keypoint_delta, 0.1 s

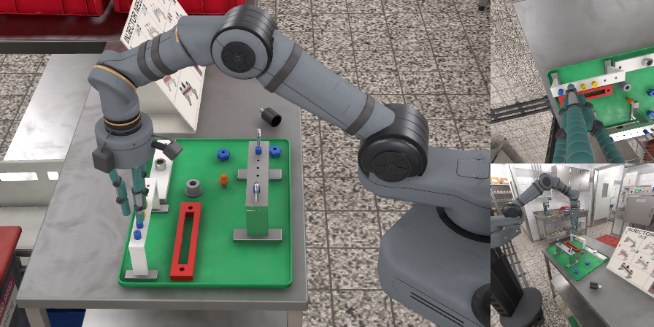R -234 950 1031, -1 100 0, -47 -1 88, 23. Camera 1090, -2 63 77, 100 3 0

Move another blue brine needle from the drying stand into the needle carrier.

R500508500
